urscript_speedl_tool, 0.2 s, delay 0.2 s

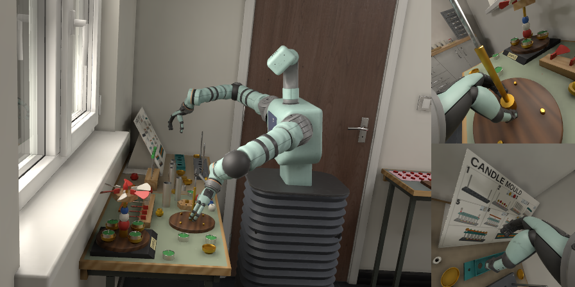R -154 466 2168, 0 100 0, -75 0 66, 60, tips 13 3 105, 20 76 105, 5 76 105. L -24 654 1557, -42 91 2, 4 0 100, 38, tips 13 -14 105, 20 -64 105, 5 -64 106. Base. Camera 689, 2 23 97, 100 -9 0

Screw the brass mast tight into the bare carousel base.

speedl(in_tool([-0.001, 0.003, 0.002, 0.00, 0.00, 0.00]), a=5) # right
rq_move(64) # right
set_thumb([0.000, 0.000, 0.000]) # right
set_index([0.000, 0.000, 0.000]) # right
set_middle([0.000, 0.000, 0.000]) # right
speedl(in_tool([-0.001, 0.001, -0.001, 0.76, 0.03, -1.58]), a=5) # left
rq_move(135) # left
set_thumb([0.000, 0.000, 0.000]) # left
set_index([0.000, 0.000, 0.000]) # left
set_middle([0.000, 0.000, 0.000]) # left
set_base([0.000, 0.000, 0.00])
